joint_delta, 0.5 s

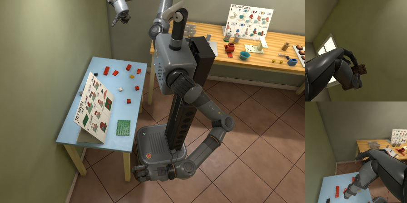R joints 56 138 -39 133 -84 107 -17, 310 -435 531, 40 -29 -87, -72 -69 -10, 71, tips 17 -13 122, 29 105 124, 6 44 75, -13 40 67. L joints -52 36 43 110 -25 34 92, 345 568 428, 81 -10 -58, -59 -11 -80, 14, tips 17 -24 108, 26 -66 110, 6 -45 64, -14 -42 57. Torso joints 758. Base. Camera 399 868 1328, -18 -59 -79, -98 20 7

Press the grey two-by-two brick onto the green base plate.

R402325337276780365776501t500500500i500500500m500500500r500500500 L500500500501500500500486t501497498i500506497m500500500r500500500 B500500500
